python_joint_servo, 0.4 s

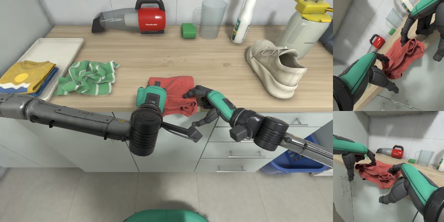R joints 21 66 -47 126 -2 -13 88, 446 -82 886, 26 65 -72, 85 20 49, 80, tips 15 -1 124, 24 94 126, 7 95 125, -10 40 66, -21 39 59. L joints 85 34 -105 130 8 -93 91, 447 34 896, 41 13 -90, -91 16 -39, 89, tips 15 4 125, 24 -99 126, 7 -100 126, -10 -41 65, -21 -39 59. Torso joints 248. Base. Head 0 46. Camera 131 0 1292, 60 0 -80, 0 -100 0
right.servo_j([0.358, 1.150, -0.814, 2.205, -0.041, -0.224, 1.537])
right.gripper.move(0.080)
right.move_thumb(0.015, -0.001, 0.124)
right.move_index(0.024, 0.094, 0.126)
right.move_middle(0.007, 0.095, 0.125)
right.move_ring(-0.010, 0.040, 0.066)
right.move_little(-0.021, 0.039, 0.059)
left.servo_j([1.476, 0.600, -1.834, 2.260, 0.143, -1.618, 1.586])
left.gripper.move(0.089)
left.move_thumb(0.015, 0.004, 0.125)
left.move_index(0.024, -0.099, 0.126)
left.move_middle(0.007, -0.100, 0.126)
left.move_ring(-0.010, -0.041, 0.065)
left.move_little(-0.021, -0.039, 0.059)
torso.move(0.248)
base.move(0.000, 0.000, 0.000)
head.move(0.001, 0.801)

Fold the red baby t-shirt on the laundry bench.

right.move_index(0.024, 0.093, 0.126)
right.move_middle(0.007, 0.094, 0.126)
left.servo_j([1.432, 0.583, -1.916, 2.265, -0.065, -1.667, 1.664])
left.gripper.move(0.085)
left.move_thumb(0.015, 0.002, 0.125)
left.move_index(0.024, -0.095, 0.126)
left.move_middle(0.007, -0.095, 0.126)
left.move_ring(-0.010, -0.040, 0.066)
